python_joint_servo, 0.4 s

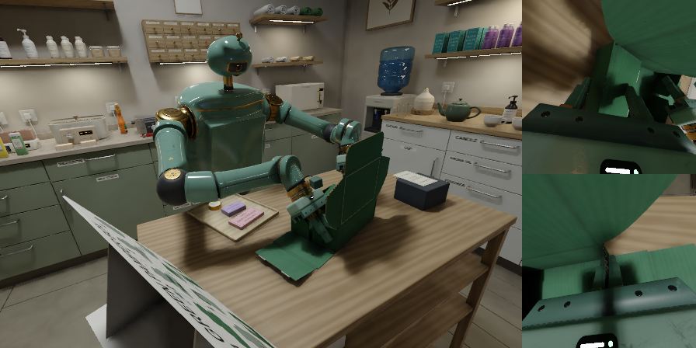R joints 82 31 -79 100 58 -91 -83, 652 -122 43, 68 0 -73, 1 -100 1, 2. L joints 75 32 -59 98 90 -91 -93, 609 92 69, 35 -38 -86, 0 -91 41, 63. Torso joints 208. Camera 922 -597 444, -68 63 -38, 70 72 -5
right.servo_j([1.437, 0.539, -1.386, 1.744, 1.013, -1.580, -1.445])
right.gripper.move(0.002)
left.servo_j([1.314, 0.563, -1.021, 1.717, 1.565, -1.584, -1.626])
left.gripper.move(0.063)
torso.move(0.208)

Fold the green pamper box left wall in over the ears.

right.servo_j([1.423, 0.535, -1.399, 1.740, 0.967, -1.567, -1.436])
right.gripper.move(0.000)
left.servo_j([1.359, 0.475, -1.148, 1.653, 1.496, -1.724, -1.544])
left.gripper.move(0.050)
